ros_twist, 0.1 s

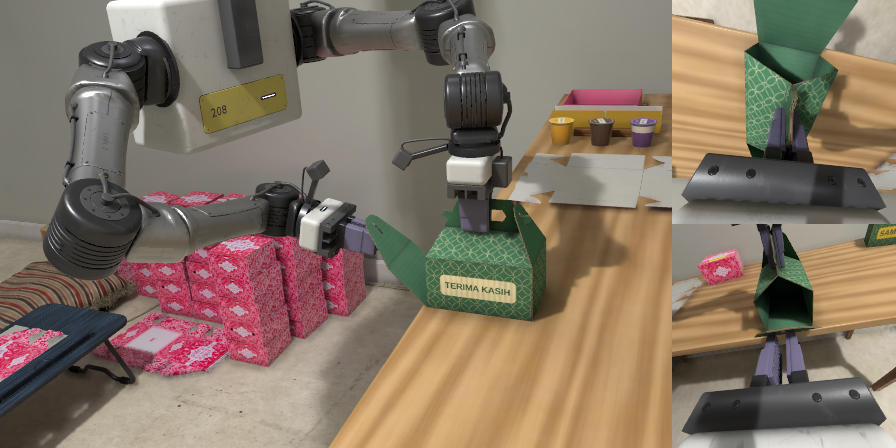R 460 -93 855, 94 28 -21, 29 -96 0, 9. L 618 -46 901, 0 0 -100, -29 96 0, 3. Base. Camera 1110 -820 1282, -65 66 -38, 73 67 -10

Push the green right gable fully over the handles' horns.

right_twist: {linear: {x: 0.143, y: 0.046, z: 0.089}, angular: {x: -0.09, y: 0.32, z: 0.00}}
right_gripper: {position: 0.010}
left_twist: {linear: {x: 0.000, y: 0.000, z: 0.000}, angular: {x: 0.00, y: 0.00, z: 0.00}}
left_gripper: {position: 0.000}
cmd_vel: {linear: {x: 0.000, y: 0.000}, angular: {z: 0.00}}
